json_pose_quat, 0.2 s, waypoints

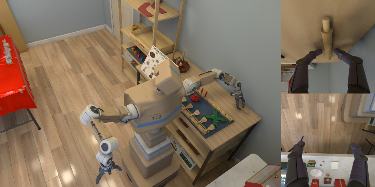R 288 -520 226, 0 0 -100, 0 100 0, 126, tips 0 -74 146, 0 74 147. L 245 800 15, 56 5 -83, -10 100 0, 31, tips 0 24 145, 0 -24 146. Base. Camera 782 -626 1417, -59 37 -72, 52 86 2
{"right": {"position": [0.288, -0.520, 0.226], "rotation": [0.001, 0.000, -1.000, 0.000], "gripper": 0.126, "thumb": [0.000, -0.074, 0.146], "index": [0.000, 0.074, 0.147]}, "left": {"position": [0.245, 0.800, 0.015], "rotation": [0.294, -0.046, 0.955, 0.013], "gripper": 0.031, "thumb": [0.000, 0.024, 0.145], "index": [0.000, -0.024, 0.146]}, "base": [0.000, 0.000, 0.000]}

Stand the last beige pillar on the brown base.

{"right": {"rotation": [0.000, 0.000, -1.000, 0.000]}, "left": {"gripper": 0.023, "thumb": [0.000, 0.020, 0.145], "index": [0.000, -0.020, 0.146]}}
